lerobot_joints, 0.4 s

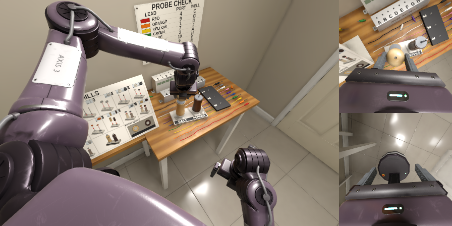R joints -3 2 -29 117 0 -114 29, 371 -56 90, 0 0 -100, 0 -100 0, 110. L joints 113 41 -125 97 -65 -13 -6, 591 280 196, 39 23 -89, 50 -87 0, 51. Torso joints 792. Base. Head 33 49. Camera 120 44 680, 54 36 -76, 55 -84 0
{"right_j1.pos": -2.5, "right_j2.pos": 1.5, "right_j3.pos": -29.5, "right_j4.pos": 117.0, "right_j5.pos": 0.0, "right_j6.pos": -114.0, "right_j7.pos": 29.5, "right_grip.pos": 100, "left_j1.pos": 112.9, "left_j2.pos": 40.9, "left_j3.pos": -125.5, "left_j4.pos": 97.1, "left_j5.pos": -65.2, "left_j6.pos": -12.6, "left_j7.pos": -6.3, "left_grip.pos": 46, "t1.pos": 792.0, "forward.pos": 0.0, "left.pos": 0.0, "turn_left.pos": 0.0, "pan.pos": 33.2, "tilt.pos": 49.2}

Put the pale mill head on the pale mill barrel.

{"right_j1.pos": -2.5, "right_j2.pos": 1.5, "right_j3.pos": -29.4, "right_j4.pos": 117.0, "right_j5.pos": 0.0, "right_j6.pos": -114.0, "right_j7.pos": 29.5, "right_grip.pos": 100, "left_j1.pos": 112.3, "left_j2.pos": 40.5, "left_j3.pos": -125.6, "left_j4.pos": 94.8, "left_j5.pos": -64.3, "left_j6.pos": -12.1, "left_j7.pos": -8.0, "left_grip.pos": 41, "t1.pos": 792.0, "forward.pos": -0.1, "left.pos": 0.2, "turn_left.pos": 0.0, "pan.pos": 33.1, "tilt.pos": 49.2}
